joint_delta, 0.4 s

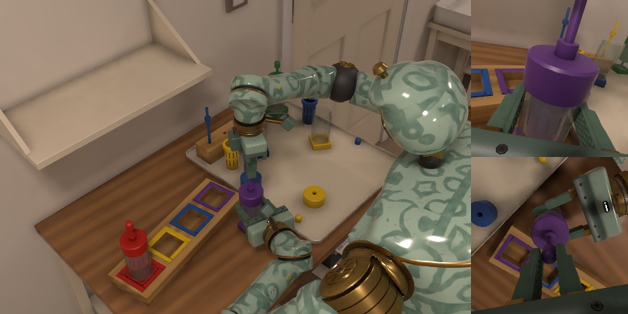R joints 100 9 -73 89 -143 136 156, 475 6 204, 1 0 -100, -80 60 0, 17. L joints 54 32 -88 124 -14 -78 -74, 481 3 84, 89 -43 -13, -43 -90 1, 54. Torso joints 265. Base. Camera -66 707 1017, 48 -58 -66, -79 -61 -4

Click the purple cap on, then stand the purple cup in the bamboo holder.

R477502495506490483509483 L500500500499500501501490 B500500500
